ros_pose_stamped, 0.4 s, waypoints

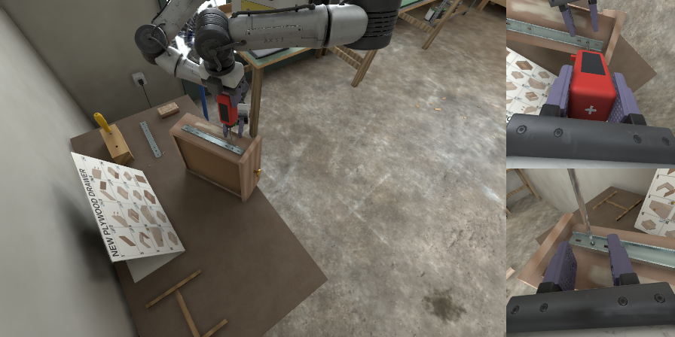R 502 74 1086, 91 37 -19, 37 -93 -5, 40. L 538 83 1271, -16 5 -99, 0 100 5, 42. Base. Camera 964 337 1700, -50 -19 -85, -43 90 5
right_pose: {position: {x: 0.5022, y: 0.0742, z: 1.0860}, orientation: {x: -0.762, y: -0.129, z: -0.620, w: 0.138}}
right_gripper: {position: 0.0395}
left_pose: {position: {x: 0.5384, y: 0.0825, z: 1.2715}, orientation: {x: 0.000, y: -0.996, z: -0.025, w: 0.081}}
left_gripper: {position: 0.0419}
base: {forward: 0.0000, left: 0.0000, turn_left: 0.000}

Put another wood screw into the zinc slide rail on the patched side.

right_pose: {position: {x: 0.5024, y: 0.0741, z: 1.0860}, orientation: {x: -0.761, y: -0.129, z: -0.621, w: 0.138}}
left_pose: {position: {x: 0.5391, y: 0.0824, z: 1.2674}, orientation: {x: 0.000, y: -0.996, z: -0.026, w: 0.081}}
left_gripper: {position: 0.0321}
base: {forward: -0.0001, left: 0.0000, turn_left: 0.000}
